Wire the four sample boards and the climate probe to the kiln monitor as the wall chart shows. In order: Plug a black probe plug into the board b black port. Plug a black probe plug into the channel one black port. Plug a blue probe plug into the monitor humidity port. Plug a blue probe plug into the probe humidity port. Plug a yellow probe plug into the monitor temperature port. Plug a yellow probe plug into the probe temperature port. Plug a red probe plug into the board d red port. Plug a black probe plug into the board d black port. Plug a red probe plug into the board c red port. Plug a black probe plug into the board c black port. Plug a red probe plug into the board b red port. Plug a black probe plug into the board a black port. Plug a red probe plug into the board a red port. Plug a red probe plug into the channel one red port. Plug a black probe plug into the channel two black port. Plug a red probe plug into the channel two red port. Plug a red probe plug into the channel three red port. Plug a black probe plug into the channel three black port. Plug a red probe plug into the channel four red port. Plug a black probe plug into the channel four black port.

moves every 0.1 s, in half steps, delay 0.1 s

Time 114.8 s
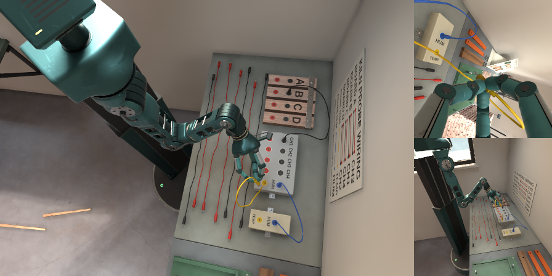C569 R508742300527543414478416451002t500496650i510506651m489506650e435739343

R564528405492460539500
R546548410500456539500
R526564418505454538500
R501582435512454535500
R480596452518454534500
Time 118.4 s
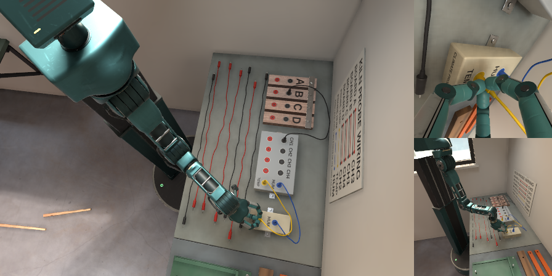C569 R506795273564572476568431474002t500496650i510506650m489506650e436738329

hold
Rt500505498
Rt500506497
R500512500t500500499i472484478m527484479
R500506500t500500499i490494494m510494494
R500502500t500499500i501500500m499500500
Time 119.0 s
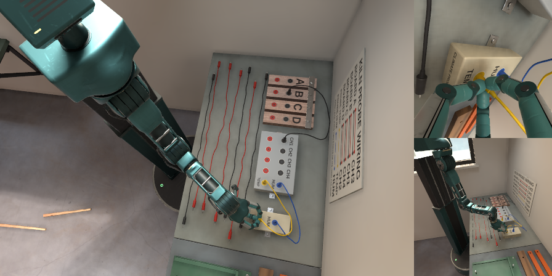C569 R506795273564573476568431474002t500496650i510506651m489506650e436738330

R500500500
Rt500498500i502501500m498501500
Rt500497500i502501500m498501500
R500498500t500492501i505503501m494503501
R496492502t500488502i508504501m491505502
R490484503
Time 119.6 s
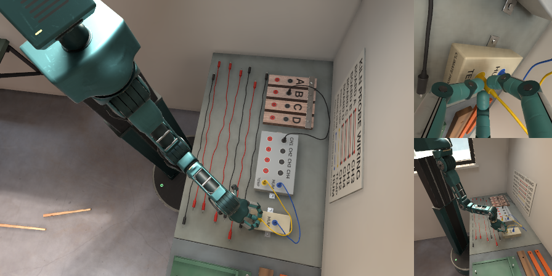C569 R506795273563573476568432473011t500491651i514508651m486508650e436738330

R483472507t500494501i502501501m497502501
R476462510i499499501m501499501
R468452511m503498500
R464446516503502500500t500499500m503498500
R474464526510516497500
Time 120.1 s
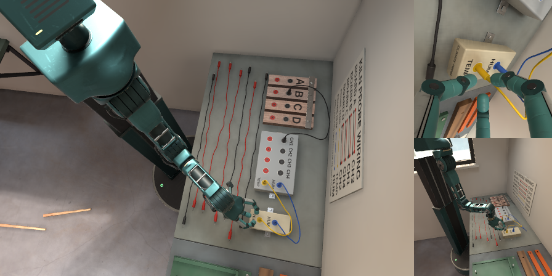C569 R500786275563574476569432473025t500481652i518510653m481511652e432739333

R488488538518530495500
R494506571526534494500
R494516603533530494500
R492520619536520498500
R491518621534514500500
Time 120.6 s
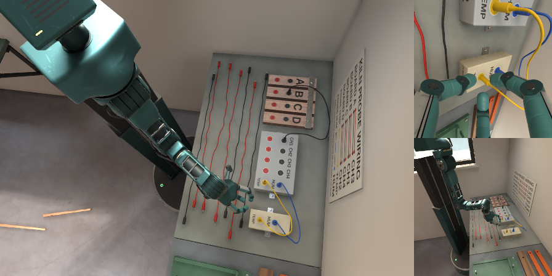C569 R496783291560576476557438446023t500480652i517510653m483510652e425740341

R491520621535508502500
R491520621534504504500
R491518621534502504500
R491516621534500504500
R491514621535500505500
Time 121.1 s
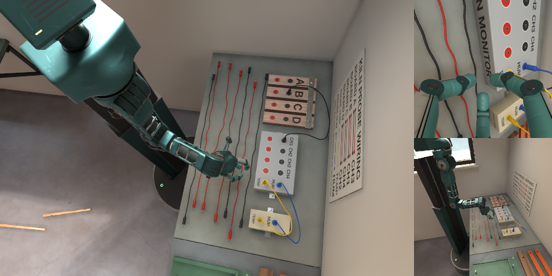C569 R493788324556583495553460425023t500480652i517510653m483510652e414740348

R490514620537498506500
R487512620538498509500
R487512620538498512500
R484510621538498512500
R482508619540496513500
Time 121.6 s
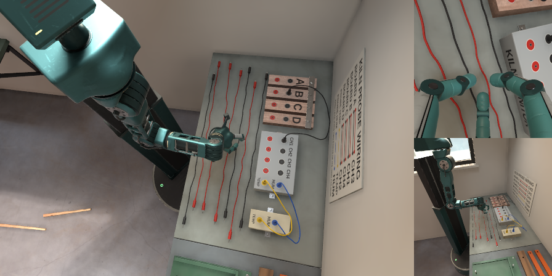C569 R489792358549584522555490417023t500480652i517510653m483510652e407739347

R480506620539496518500
R480502620539498520500
R480500620538498522500
R478498619537498524500
R477498620536500525500
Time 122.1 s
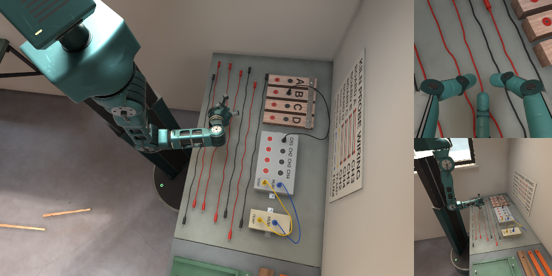C569 R483793391533579551554528421023t500480652i517510653m483510652e409739342

R477498620535500527500
R477496620532502527500
R477498620530504531500
R477502620525506534500
R478508619521512537500
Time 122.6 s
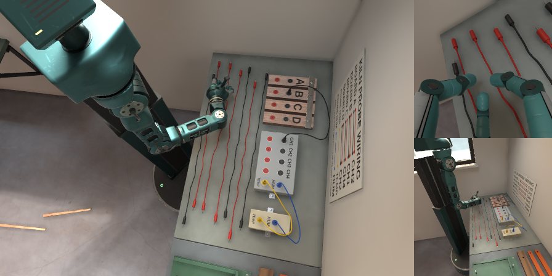C569 R475792424515567572540563433023t500480652i517510653m483510652e419740341

R481520618513520541500
R485530609506524543500
R489532578500524534500
R497530542497518522500
R501518516496510512500
